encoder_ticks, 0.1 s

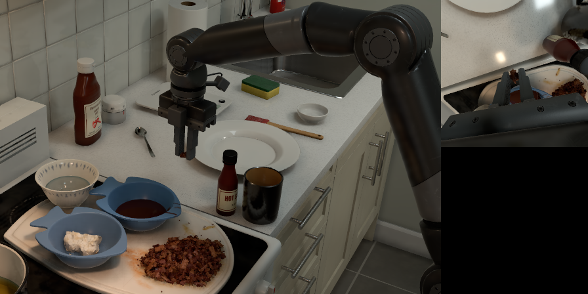R joints 61 25 10 88 -5 67 -90, 405 -481 109, 0 -1 -100, -64 77 -1, 17. Camera 748 709 809, -29 -83 -48, -95 30 6
2736,2332,2158,3048,1992,2811,1026,17

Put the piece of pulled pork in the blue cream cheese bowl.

2694,2335,2180,3041,1988,2817,1033,14
